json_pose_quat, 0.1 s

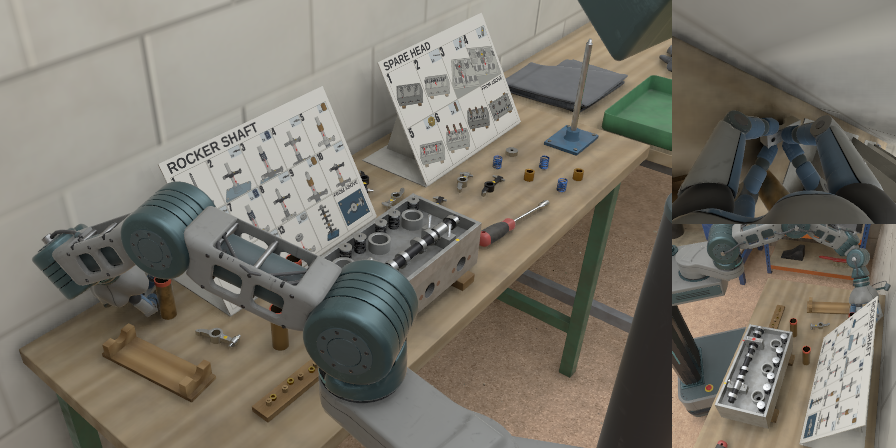R 662 -404 33, 1 -64 -77, -75 -51 42, 14, tips 0 -23 157, 9 0 152, 0 10 152, -26 0 158. Base. Camera 72 556 908, 19 -80 -57, -98 -22 -1
{"arm": {"position": [0.662, -0.404, 0.033], "rotation": [0.309, 0.858, -0.384, 0.146], "gripper": 0.014, "thumb": [0.000, -0.023, 0.157], "index": [0.009, 0.000, 0.152], "middle": [0.000, 0.010, 0.152], "ring": [-0.026, 0.000, 0.158]}, "base": [0.000, 0.000, 0.000]}

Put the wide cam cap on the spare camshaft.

{"arm": {"position": [0.663, -0.386, 0.058], "gripper": 0.000, "thumb": [0.000, -0.008, 0.150], "index": [-0.001, 0.000, 0.145], "middle": [0.000, 0.000, 0.145], "ring": [0.001, 0.000, 0.144]}}
